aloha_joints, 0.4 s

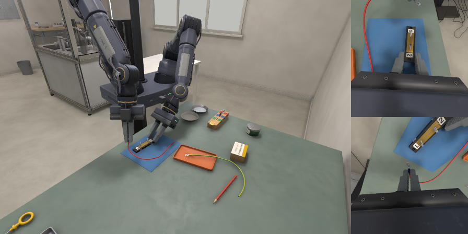R joints 16 22 -3 113 -56 31 66, 447 -392 81, 25 -24 -94, 67 74 -1, 4. L joints -37 71 -1 83 73 23 61, 436 -278 20, 3 -74 -67, -100 -4 0, 24. Torso joints 538. Camera 934 -650 489, -60 61 -51, 70 71 2
[-0.644, 1.243, -0.015, 1.446, 1.276, 0.394, 1.057, 0.22, 0.276, 0.380, -0.055, 1.967, -0.970, 0.539, 1.160, 0.04, 0.538]

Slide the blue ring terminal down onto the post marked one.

[-0.645, 1.242, -0.015, 1.447, 1.276, 0.393, 1.057, 0.00, 0.179, 0.470, -0.082, 1.997, -1.105, 0.510, 1.395, 0.00, 0.538]
